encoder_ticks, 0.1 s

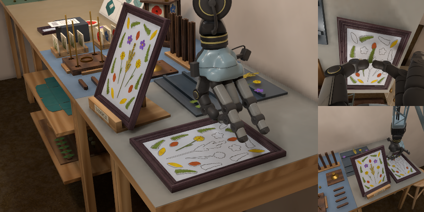R joints -1 48 -18 105 17 27 53, 698 -175 61, 2 -10 -99, 18 -98 11, 7, tips 0 -17 157, 30 117 163, 0 13 160, -30 118 163. Torso joints 619. Camera 252 -1013 560, 30 85 -44, 93 -36 -4
2042,2594,1846,3244,2239,2353,2653,7,0,-17,157,30,117,163,0,13,160,-30,118,163,619

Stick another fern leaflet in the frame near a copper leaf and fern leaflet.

2098,2584,1859,3273,2234,2333,2604,6,0,-17,157,30,121,160,0,13,159,-30,118,163,619
